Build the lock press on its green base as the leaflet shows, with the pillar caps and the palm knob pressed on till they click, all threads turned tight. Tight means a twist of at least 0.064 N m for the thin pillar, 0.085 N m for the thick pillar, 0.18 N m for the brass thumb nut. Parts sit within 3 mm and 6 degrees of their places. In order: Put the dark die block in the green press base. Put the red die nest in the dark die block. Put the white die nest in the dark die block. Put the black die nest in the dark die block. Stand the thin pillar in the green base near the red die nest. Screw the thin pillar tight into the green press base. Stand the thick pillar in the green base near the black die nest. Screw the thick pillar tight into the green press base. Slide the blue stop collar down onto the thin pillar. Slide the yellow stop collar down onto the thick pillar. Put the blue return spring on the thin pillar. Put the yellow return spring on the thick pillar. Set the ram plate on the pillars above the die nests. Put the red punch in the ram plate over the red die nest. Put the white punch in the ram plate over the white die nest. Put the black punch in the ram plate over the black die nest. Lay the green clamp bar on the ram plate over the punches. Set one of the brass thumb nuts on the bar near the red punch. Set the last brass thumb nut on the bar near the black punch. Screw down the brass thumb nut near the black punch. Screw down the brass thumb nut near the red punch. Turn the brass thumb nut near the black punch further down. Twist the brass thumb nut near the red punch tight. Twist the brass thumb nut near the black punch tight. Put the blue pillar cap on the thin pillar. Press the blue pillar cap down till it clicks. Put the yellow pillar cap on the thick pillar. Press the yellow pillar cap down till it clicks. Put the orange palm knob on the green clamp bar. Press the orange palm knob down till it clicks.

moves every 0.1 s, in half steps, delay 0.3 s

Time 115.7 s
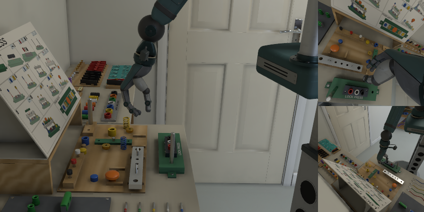C522 R484603498536590477415542532023t515528624i524566625m506566626e551478501

R422500579510494524500
R422500579512494524500
R421500579512494522500
R421502577515492521500
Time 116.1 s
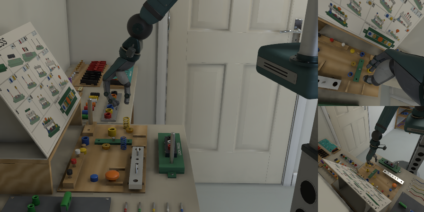C522 R467603515523596484409527531023t515528624i524566625m506566626e547484508

R424504576515492521500
R435508564513494519500
R450510550511496514500
R473508528506496508500
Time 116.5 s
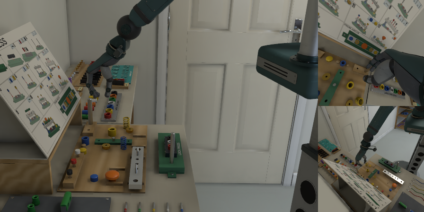C522 R449604531508599494404510527023t515528624i524566625m506566626e543494514

R491504510
R499500502501500502500
R502500501
hold
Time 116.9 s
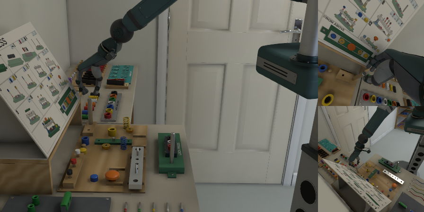C522 R440605540501600500403501525023t515528624i524566625m506566626e541504518

hold
hold
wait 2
R501518498
R501534496
